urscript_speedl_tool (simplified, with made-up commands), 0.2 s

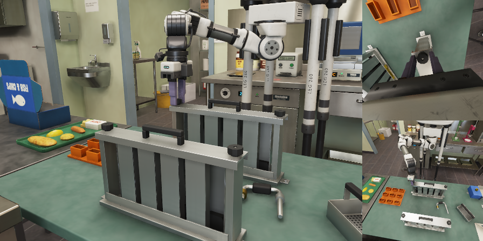R -16 190 912, -2 100 -2, 54 3 84, 34. Base. Camera 387, -1 27 96, 100 3 0

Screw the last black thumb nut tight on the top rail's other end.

speedl(in_tool([-0.001, 0.000, -0.001, -0.01, -0.05, -1.96]), a=5)
rq_move(176)
set_base([0.000, 0.000, 0.00])
